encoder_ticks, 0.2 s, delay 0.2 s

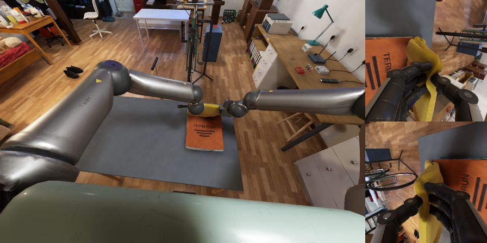R joints 93 39 -123 101 -33 -39 -40, 668 -211 277, 67 0 -75, -75 1 -67, 5, tips 0 -13 145, 23 6 146, 0 10 147, -23 7 146. L joints 88 5 -114 83 -54 -41 -17, 666 -25 280, 67 -1 -74, 74 -2 67, 4, tips 0 16 144, 23 1 144, 0 -6 146, -23 2 146. Torso joints 940. Base. Head 5 55. Camera 129 4 876, 57 5 -82, 9 -100 0
3104,2497,643,3196,1672,1610,1597,5,0,-13,145,23,6,146,0,10,147,-23,7,146,3045,2105,747,2991,1434,1584,1856,4,0,16,144,23,1,144,0,-6,146,-23,2,146,940,0,0,2048,2105,2673

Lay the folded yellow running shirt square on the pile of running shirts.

3084,2516,627,3242,1698,1561,1592,0,0,6,135,23,-2,142,0,-2,142,-23,-3,142,3030,2102,730,3033,1418,1546,1907,0,0,-1,136,23,6,142,0,5,142,-23,9,141,940,0,0,2048,2105,2673
